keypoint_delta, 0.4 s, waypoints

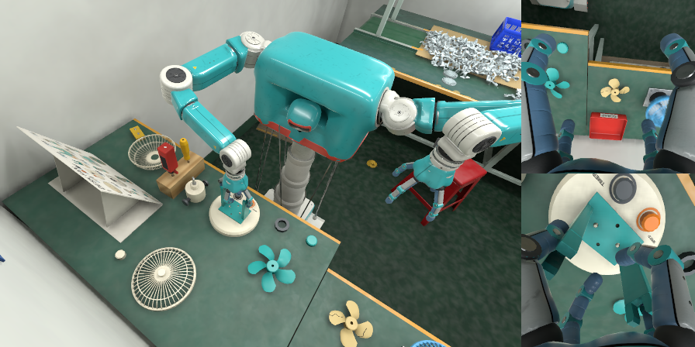R -28 781 519, 0 100 -1, 83 -1 -56, 98, tips 0 -56 122, 19 0 119, 0 56 123, -18 0 118. L 429 533 386, 0 100 1, 95 0 30, 124, tips 0 69 123, 69 0 124, 0 -69 124, -69 0 124. Base. Camera 901, 6 78 63, 100 -8 0

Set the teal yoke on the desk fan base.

R500502499511499494487501509t500512501i500500500m500481500r500500500 L500500501505500501497500498t500499500i500500500m500500500r500500500 B500500500
